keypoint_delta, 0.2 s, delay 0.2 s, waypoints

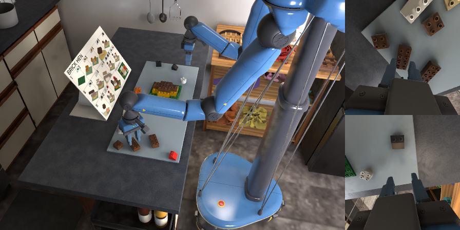R 108 920 1363, 0 100 0, 19 0 98, 41. L -150 943 794, 0 100 0, 83 0 56, 31. Base. Camera 1910, 1 71 71, 100 -2 0

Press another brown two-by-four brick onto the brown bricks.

R519502519502500501501499501 L499502501498501500498501501 B500500500
